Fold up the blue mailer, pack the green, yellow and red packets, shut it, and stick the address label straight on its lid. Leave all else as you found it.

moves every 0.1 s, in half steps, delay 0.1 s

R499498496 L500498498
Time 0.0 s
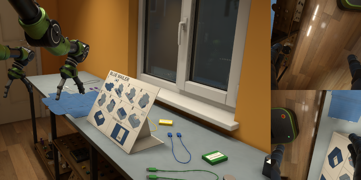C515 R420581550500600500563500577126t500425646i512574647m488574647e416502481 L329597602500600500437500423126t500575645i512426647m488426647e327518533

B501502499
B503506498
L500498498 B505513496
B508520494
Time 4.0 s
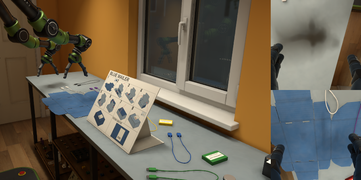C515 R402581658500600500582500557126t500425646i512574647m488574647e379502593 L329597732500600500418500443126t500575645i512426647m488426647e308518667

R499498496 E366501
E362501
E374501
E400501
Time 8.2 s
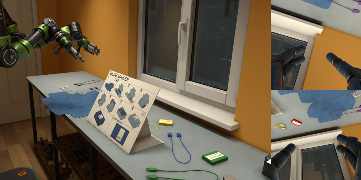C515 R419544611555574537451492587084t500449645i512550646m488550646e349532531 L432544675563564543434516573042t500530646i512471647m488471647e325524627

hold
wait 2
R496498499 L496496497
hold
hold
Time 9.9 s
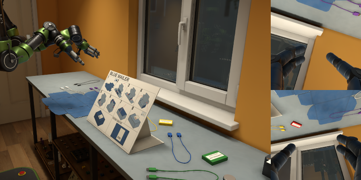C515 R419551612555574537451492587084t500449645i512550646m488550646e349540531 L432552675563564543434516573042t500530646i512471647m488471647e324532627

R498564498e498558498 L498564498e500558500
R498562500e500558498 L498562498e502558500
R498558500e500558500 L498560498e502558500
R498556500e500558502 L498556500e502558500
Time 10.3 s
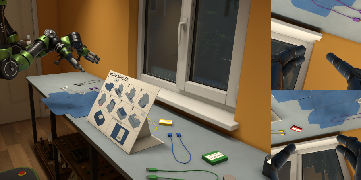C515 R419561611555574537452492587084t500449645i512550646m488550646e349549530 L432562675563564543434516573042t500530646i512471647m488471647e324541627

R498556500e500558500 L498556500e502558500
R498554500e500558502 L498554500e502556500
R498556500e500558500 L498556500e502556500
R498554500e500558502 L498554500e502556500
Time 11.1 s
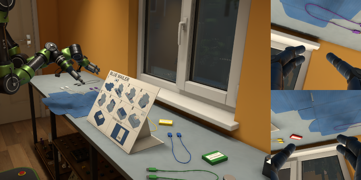C515 R419579611555574537451492587084t500449645i512550646m488550646e349566530 L432580675563564543434516573042t500530646i512471647m488471647e324558627

R498554500e500558502 L498554500e502556500
R498556500e500558500 L498554500e502556500
R498556500e500558500 L498556500e502556500
R498556500e500558500 L498556500e502556500
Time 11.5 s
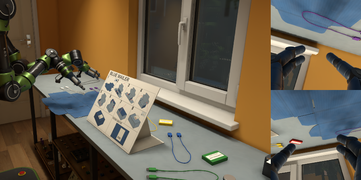C515 R419588611555574537451492587084t500449645i512550646m488550646e349575530 L432589675563564543434516573042t500530646i512471647m488471647e324567627

R498554500e500558500 L498554500e502556500
R498554500e500558500 L498554500e502556500
R498554500e500558500 L498554500e502556500
R498554500e500558500 L498554498e502556500
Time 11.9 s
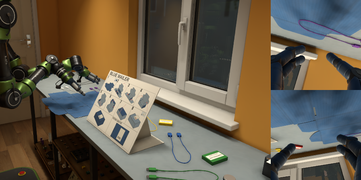C515 R419598611555574537451492587084t500449645i512550646m488550646e349584531 L432598675563564543434516573042t500530646i512471647m488471647e324576627

R498554500e500558500 L498554498e502556500
R498552500e500558502 L498552498e502556500
R498548500e502558502 L498548500e502556500
R498540500e501552504 L498538500e504552501
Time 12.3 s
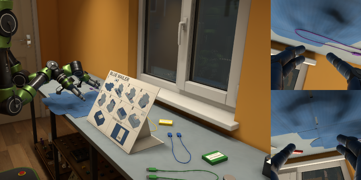C515 R419605611555574537451492587084t500449645i512550646m488550646e349593531 L432606675563564543434516573042t500530646i512471647m488471647e324585627

R498528500e501540504 L498528500e504538501
hold
hold
hold
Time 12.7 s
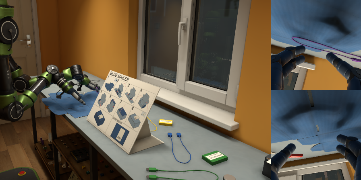C515 R419610612555574538451492587084t500449645i512550646m488550646e349598531 L432610675563564543434516573042t500530646i512471647m488471647e325590627

hold
R501524496 L502510500497500504500
R503542492 L508520499495500509500
R503552492 L512530500492502513500
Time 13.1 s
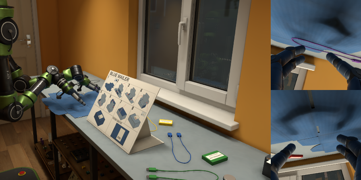C515 R419612611555575537452492587084t500449645i512550646m488550646e349598530 L432612675562566542434516573042t500530646i512471647m488471647e325589627

R501546494 L514532500492502513500
R498532498 L510522499
hold
hold
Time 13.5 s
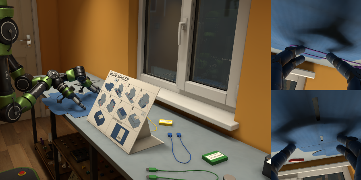C515 R419616611556574538452493587084t500449645i512550646m488550646e348598528 L434616675559570540433514573042t500530646i512471647m488471647e329588628

R498516498 L502502500
hold
Ri500501501
hold
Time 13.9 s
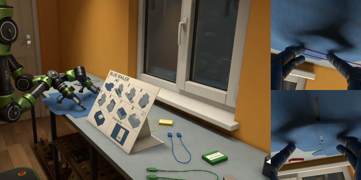C515 R419616611556573538452493587084t500449645i512550646m488550646e348598528 L434616675559571539434515573042t500530646i512471647m488471647e329588628

R498516498503500505500 L502504502
R498518498505500507500 L507506505
L515506510
Rt500499501 L524506516
L535506523t500501500
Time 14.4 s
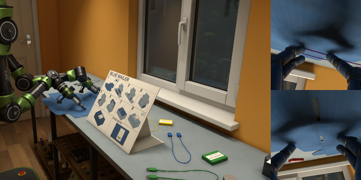C515 R419616611556573538451492587084t500449645i512551647m488550646e348598528 L436616676559570540433514573042t500529645i512471647m488471647e331587629

L544506531
L549506538t500502500
Ri500499499 L551504540
L552504542t500503501
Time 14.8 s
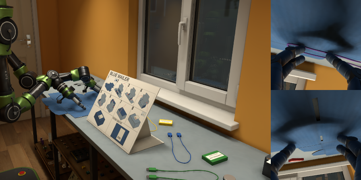C515 R419616611556573538451492587084t500449645i512551647m488550646e348598528 L442616680559570540433514573041t500529645i512470647m488471647e338582631

L552504542
Rt500499501 L552504542t500503501
L552504542t500503501
L552506542
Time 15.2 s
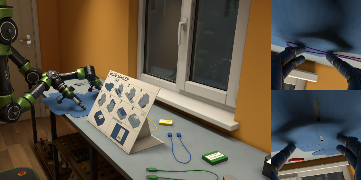C515 R419616611557573538451493587084t500449646i512550646m488550646e348598528 L450616687559570540433514573042t500530645i512471646m488471647e346576635

L552506542t500503501
Ri500500501 L552506542
L551506540
L538504532
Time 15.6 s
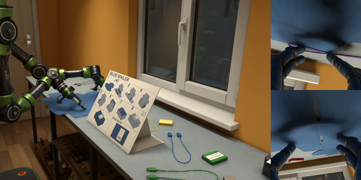C515 R419616611557573538451493587084t500449646i512550646m488550646e348598528 L458616693559571540433514573043t500531646i512471646m488471647e355567638

hold
Lt500499500
hold
hold
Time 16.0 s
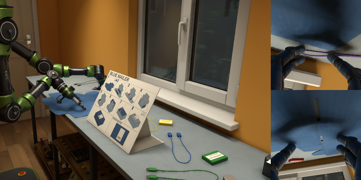C515 R419616611556573538451492587084t500449646i512550647m488550646e348598528 L462617696559571540433514573044t500531646i512470646m488471647e358563640

Ri500501499
hold
Lt500499499
R498512498t500498500e497494493 L500494498e502490500
R498500498e497482493 L500482498e502478500
R498482498i500500501e497464493 L500464498e502462500
R498462498e497450495 L500446500500500500500e502448500
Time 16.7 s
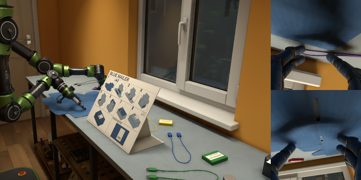C515 R419616611556574538451492587085t500449646i512551646m488550646e348596528 L462616696559571539433514573043t500530645i512470646m488471647e358561640

R498438498t500499500e500442500 L498432500e502442500
R498426500t500501500i500499500e502440502 L496426499e502440500
R498430500e502440502 L496430499e502438500
R498436500e502440502 L496436499e502438500
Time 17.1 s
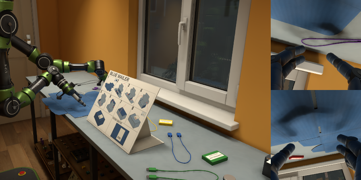C515 R419608610554574539452490587085t500448646i512550647m488550646e348587528 L462606696559571539433514573043t500530645i512470646m488471647e357552640

R498440500e500440500 L498440500e504436501
R498440500e500440500 L498440500e504436501
R498438500e500440502 L498438500e504436501
R498440500e500440502 L498438500e504436501
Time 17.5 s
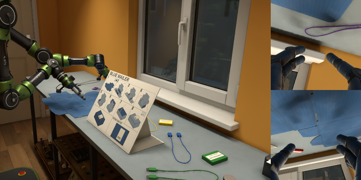C515 R419597610554574539452489587085t500448646i512550647m488550646e348578528 L462595696559571539433514573043t500530645i512470646m488471647e357543640

R498440500e500440502 L498438500e504436501
R498442500e500440502 L498440500e504436501
R498440500e500440502 L496440499e502438500
R498442500e500440500 L496442499e504436501
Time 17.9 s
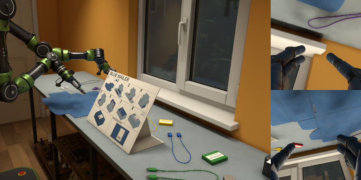C515 R419589610554574539452489587085t500448646i512550647m488550646e348568528 L462587696559571539433514573043t500530645i512470646m488471647e358534640

R498448500e500440498 L496450499e504434501
R498462500e498450498 L498462500e506442501
R498478500
L498488500
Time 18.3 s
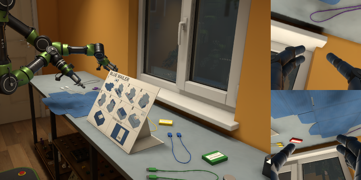C515 R419581610554574539452489587085t500448646i512550647m488550646e348560527 L462580696559571540433514573043t500530645i512470646m488471647e358525640

hold
hold
hold
R528506514510502516500t500504500i500495500m500494500 Lt500506500i500495500m500495500
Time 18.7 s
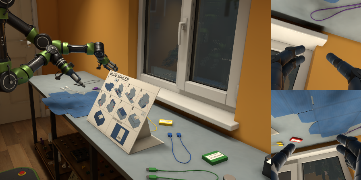C515 R419581611554574539452489587085t500448646i512550647m488550646e348560527 L462579696559571539433514573043t500530645i512470646m488471647e358525640

R556514531518502531500t500511500i500488500m500488500 Lt500514500i500486500m500486500
R585522543526504544500t500511500i500488500m500488500 Lt500520500i500480500m500480500
R594524548527504550500t500511500i500488500m500488500
R596524549529504553500t500512500i500488500m500488500
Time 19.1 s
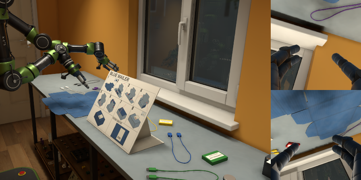C515 R429584616540579546457471586062t500459646i512538647m488538646e353560537 L462579696559571539433514573077t500548645i512454647m488454647e358525640

R596524549529504553500t500512500i500489500m500490500
R596524547529504551500t500509498i500493499m500494499
R596524547529504551500t500503500i500497500m500498500 L493502493
R596526547529504551500t500508498i500494499m500494499 L474524472500502502500
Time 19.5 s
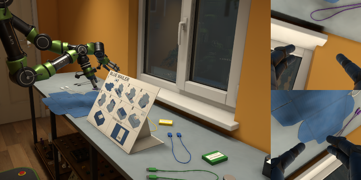C515 R444589624518579558470448580041t500471645i512529646m488529646e367556548 L462579696559571539433514573083t500551645i512450646m488450647e358525640

R596530545527504550500t500518495i500486497m500486497 L451550448501504504500
R593538540525504546500t500504500i500497500m500497500 L434570428501504506500
R588548531522504540500t500495502i500504501m500503501 L425578418503504507500
R580562518518502529500t500489503 L422580416501504504500
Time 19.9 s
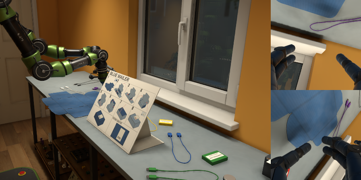C515 R460596632498572569489431571032t500475645i512525646m488525646e386549557 L453590685557572539435512575083t500551645i512450646m488450647e349535635

R568576504512502518500i500505501 L420584413501506504500
R556588492 L422586416501506506500
R541590484501502504500 L423588418501506506500
R524568485 L428594427
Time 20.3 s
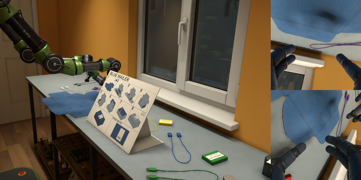C515 R469607632493569572494427568039t500471645i512527647m488527646e397541560 L442602673556574538436510577083t500551645i512450646m488450647e337545628

L434600438501502504500
L454588459
R498504498 L473566478
L487538492
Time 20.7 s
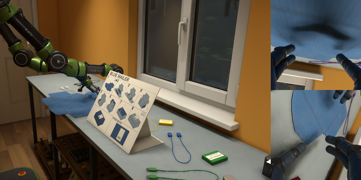C515 R470612631494569572495427569039t500471645i512527647m488527646e400539560 L434616666555574538437508577083t500551645i512450646m488450647e332548625

hold
Lt500500501
hold
hold
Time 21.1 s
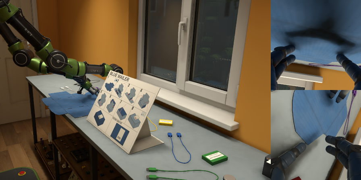C515 R470612631494569572495428569039t500471645i512527647m488527646e400539561 L434616665556574538437508577084t500551645i512450646m488450647e332548625

hold
hold
R500498502 Li500499501
hold
hold
L496512499
Li500498500
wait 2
R498504500 Li500497500
R498510502
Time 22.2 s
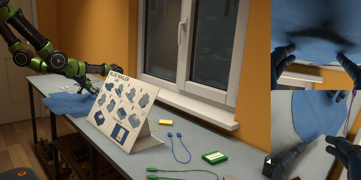C515 R470613631494569572494428569039t500471645i512527647m488527646e400539561 L434616665556574538437508577084t500552645i512451647m488450647e332548625

R495510505
R492506511
R488502514
R488500514 Li500496500
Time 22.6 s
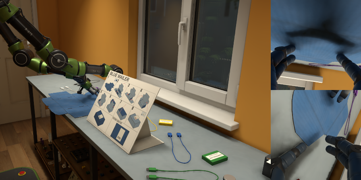C515 R470613632494569572494428569038t500472645i512527647m488527646e400539562 L434616665556574538437508577084t500552645i512451647m488450647e332548625

R490496513
R491490509
R491484509
R491478509 Li500495500
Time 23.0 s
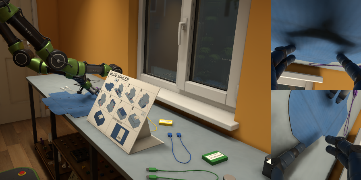C515 R469612633494569572494428569042t500468646i512527647m488527646e399539562 L434616665555574538437507577084t500552645i512451647m488450647e332548625

R491476509t500503500
R490476511t500505500 Lt500498501
R490478511 Li500494500
R488478512t500507499
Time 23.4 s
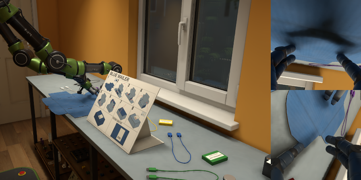C515 R469609633494570572494428569044t500466646i512527647m488527646e398540561 L434616665555574539437507577084t500552646i512451647m488450647e332548625

R487478516t500509499
R485478518 Lt500498500
R485480520t500510499 L496512501
R483482522t500510498 Lt500499500i500498500m500501500
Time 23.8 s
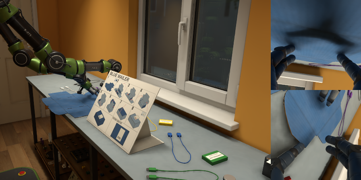C515 R468605635495570571494429570042t500469646i512527647m488527646e397541562 L434616665555574539437507577085t500553646i512450647m488450647e332548625

R482484524 Lt500494500i500504500m500505500
R485488520t500507499 Lt500489500i500508500m500508500
R500502500 Lt500488500
R514522476 Lt500490500i500506500m500503500
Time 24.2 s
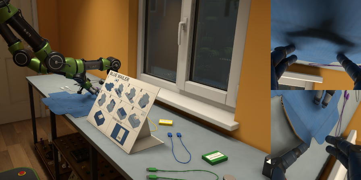C515 R466603636494570571494428570034t500477644i512527647m488527646e397541562 L434616665556574538437508577078t500549645i512451646m488456647e332548625

R520546462t500500501 Lt500496500i500504500m500499500
R516562462t500498501 Lt500499500i500502500m500496500
R510552471t500495501 Lt500500501
Rt500495500 Lt500501501i500502501m500496500
